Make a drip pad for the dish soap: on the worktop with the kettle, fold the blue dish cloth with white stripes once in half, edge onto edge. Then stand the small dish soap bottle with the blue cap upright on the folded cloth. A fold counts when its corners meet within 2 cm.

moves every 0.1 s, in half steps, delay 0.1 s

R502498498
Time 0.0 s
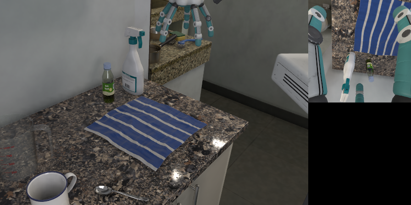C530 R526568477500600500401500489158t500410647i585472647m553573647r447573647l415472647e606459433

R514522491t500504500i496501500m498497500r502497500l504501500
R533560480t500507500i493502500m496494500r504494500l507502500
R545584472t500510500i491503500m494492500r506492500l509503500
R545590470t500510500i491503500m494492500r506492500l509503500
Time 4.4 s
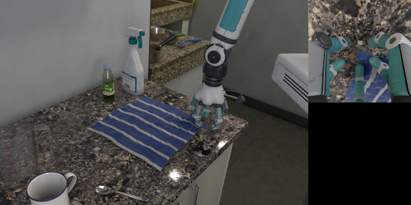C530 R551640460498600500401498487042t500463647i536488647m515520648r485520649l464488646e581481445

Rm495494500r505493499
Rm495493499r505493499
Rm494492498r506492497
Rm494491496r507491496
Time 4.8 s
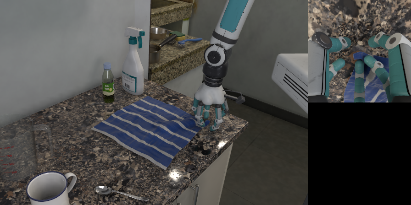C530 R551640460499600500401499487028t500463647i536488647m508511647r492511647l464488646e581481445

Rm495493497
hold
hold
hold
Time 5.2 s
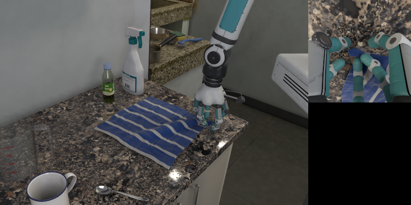C530 R551641460499600500401499488021t500463647i536489647m508505646r492504646l464488646e581481445

R500492498
R496484498
R494480498
R494478498
R496476498500496500500
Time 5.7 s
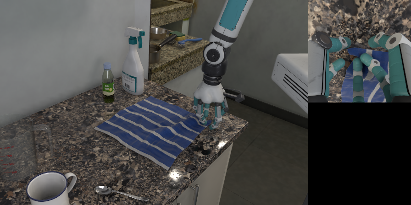C530 R550637460500600500401500488021t500463647i536488647m508504646r492504646l464488646e583479444

R496470498500492500500
R496464496500490500500
R494456496500486500500
R490448495500480500500
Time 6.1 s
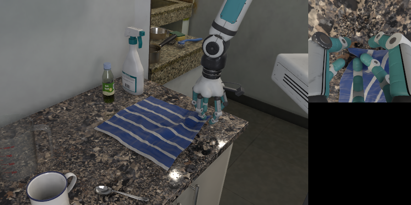C530 R548630460500600500402500480021t500463647i536488647m508505646r492504646l464488646e587474441

R484444493500476500500
R473452487500470500500
R465464482500466500500
R463470478500464500500
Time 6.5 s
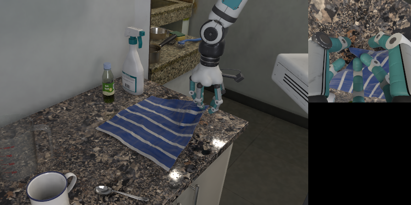C530 R543620457500600500409500459021t500463647i536488647m508505646r492504646l464488646e591469436

R463470476500464500500
R464470470500464500500
R466472466500464500500
R466476464500462500500
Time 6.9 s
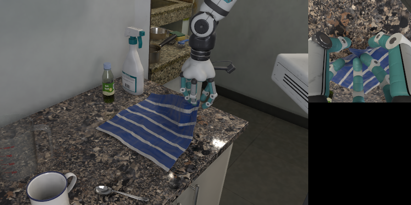C530 R535615452500600500421500439021t500463647i536488647m508505646r492504646l464488646e591468432

R468480462500462500500
R470484457500464500500
R470488455500464502500
R472496453500464500500
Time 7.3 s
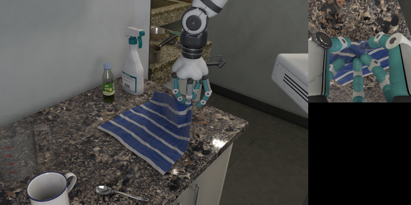C530 R528611443500600500441500419021t500463647i536488647m508505646r492504646l464488646e589468427

R469504451500464500500
R469526447498464500500
R469550445498464500500
R471562447500464502500
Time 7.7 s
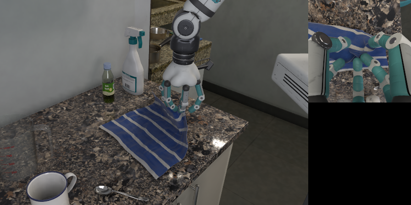C530 R521614432501600500466500406021t500463647i536488647m508505646r492504646l464488646e582473422

R475564451500462502500
R482562455500464500500
R486562461500466500500
R490558468500472502500
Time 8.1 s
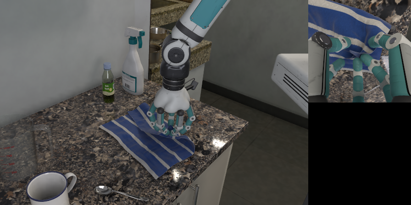C530 R515630421501600501496501400021t500463647i536488647m508505646r492504645l464488646e572483418

R497548478498478502500
R499526488498486502500
hold
R502498500500500500500
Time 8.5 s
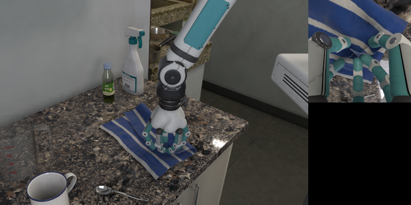C530 R514637418500600500507500400021t500463647i536488647m508505646r492504645l464488646e569488416

hold
hold
R506480498500504500500
R508462492500506500500
R509456486500508500500
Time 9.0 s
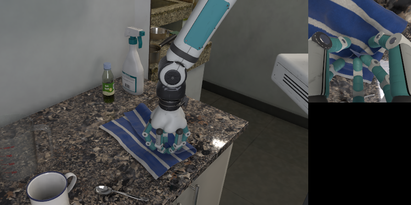C530 R515633417500600500504500400021t500463647i536488647m508505646r492504645l464488646e571485416

R509460480500510500500
R507466476500512500500
R507472472500514500500
R508478468500514500500
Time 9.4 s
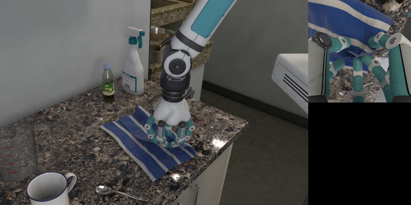C530 R516626412500600500496500400021t500463647i536488647m508505646r492504645l464488646e575480413

R508484468500512500500
R505490480500508500500
hold
hold
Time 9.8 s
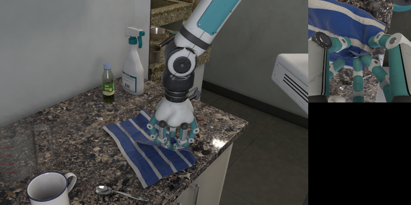C530 R517624407500600501489501401021t500463647i536488647m508505646r492504645l464488646e576478411

hold
hold
hold
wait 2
R512486509500512500500
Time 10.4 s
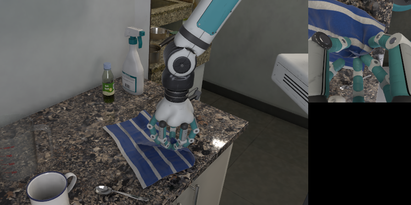C530 R517624407500600500488500401021t500463647i536488647m508505646r492504645l464488646e576478411

R523472517500526500500
R527464519500532500500
R525462519500530500500
R521460519500524500500
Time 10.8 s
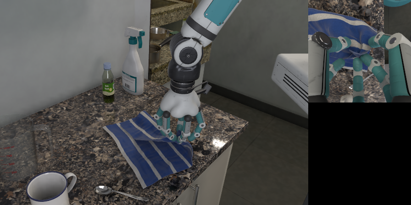C530 R522616412500600500467500406021t500463647i536488647m508505646r492504645l464488646e582472413

R519460521500520500500
R515460519500516500500
R513464517500512500500
R508478510500508500500
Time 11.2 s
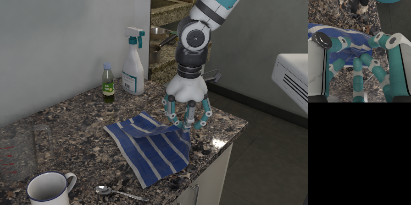C530 R525609415500600500457500410021t500463647i536488647m508504646r492504645l464488646e589467415

R504492504
hold
hold
hold
R494490494
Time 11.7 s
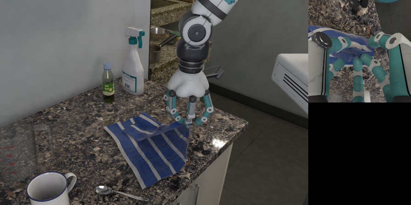C530 R525609415500600500456500410021t500463647i536488647m508504646r492504645l464488646e590467415

R481484487500502500500
R475486483500504500500
R475494483
R477500483
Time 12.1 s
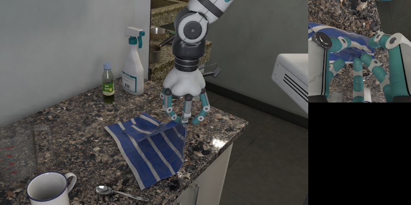C530 R520606412500600500454500411021t500463647i536488647m508504646r492504645l464488646e588468413

R479502483
R485500489
hold
hold
